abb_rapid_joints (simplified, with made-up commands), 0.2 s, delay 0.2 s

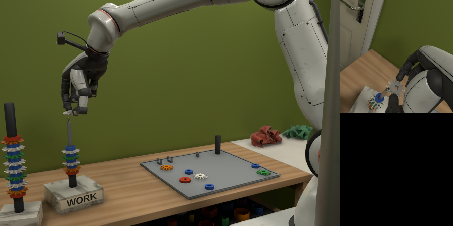R joints -40 16 88 -31 46 31, 606 428 265, 0 15 -99, 98 17 2, 23, tips 24 35 155, 24 95 157, 9 62 94, -14 59 84, -30 58 76. Torso joints 460. Base. Camera -384 588 448, 89 -42 -19, -43 -90 -1
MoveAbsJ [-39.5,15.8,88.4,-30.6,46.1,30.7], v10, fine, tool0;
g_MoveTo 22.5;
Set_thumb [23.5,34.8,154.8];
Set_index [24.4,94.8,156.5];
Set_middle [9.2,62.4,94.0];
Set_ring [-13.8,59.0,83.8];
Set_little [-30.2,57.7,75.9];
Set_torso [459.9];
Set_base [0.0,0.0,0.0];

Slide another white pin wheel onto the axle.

MoveAbsJ [-40.6,16.9,87.8,-31.7,45.9,32.8], v30, fine, tool0;
g_MoveTo 7.0;
Set_thumb [23.9,38.5,154.0];
Set_index [24.8,92.1,155.3];
Set_middle [9.1,62.4,94.4];
Set_ring [-14.2,59.3,84.0];
Set_little [-29.6,57.7,75.7];
Set_base [0.2,-0.2,0.0];
